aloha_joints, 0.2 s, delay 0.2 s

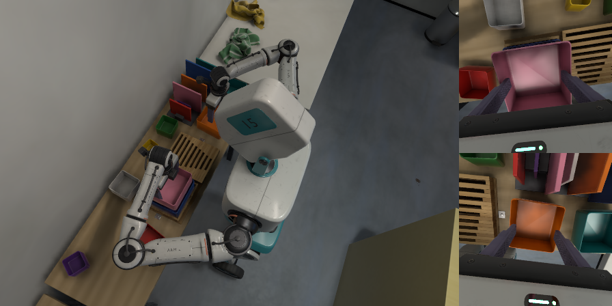R joints 110 74 -111 127 93 -85 56, 349 -314 968, 0 0 -100, -8 -100 0, 91. L joints 90 34 -81 117 95 -98 82, 373 105 1014, 0 -1 -100, -2 -100 1, 120. Torso joints 399. Base. Camera 94 427 2172, 9 -43 -90, -91 -39 10
[1.577, 0.594, -1.414, 2.035, 1.653, -1.706, 1.423, 0.94, 1.914, 1.297, -1.942, 2.217, 1.618, -1.487, 0.985, 0.71, 0.399, 0.000, 0.000, 0.000]

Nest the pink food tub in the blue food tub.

[1.476, 0.594, -1.491, 2.047, 1.516, -1.634, 1.423, 1.00, 1.914, 1.298, -1.942, 2.217, 1.618, -1.487, 0.984, 0.71, 0.399, 0.000, 0.000, 0.000]
